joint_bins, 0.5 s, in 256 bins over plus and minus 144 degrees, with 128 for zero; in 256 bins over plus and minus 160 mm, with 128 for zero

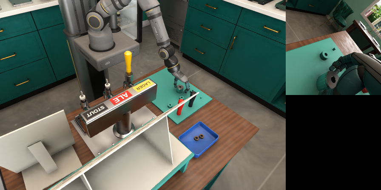R joints -38 45 -15 107 17 -7 3, 509 197 34, 0 0 -100, 98 18 0, 46, tips 12 10 105, 20 68 106, 5 68 105. Torso joints 554. Base. Camera 968 -458 747, -54 46 -71, 63 77 2

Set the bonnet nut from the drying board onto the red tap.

128 128 128 128 128 128 128 102 128 128 128 128 121 128 128 122 128 128 128 128 128
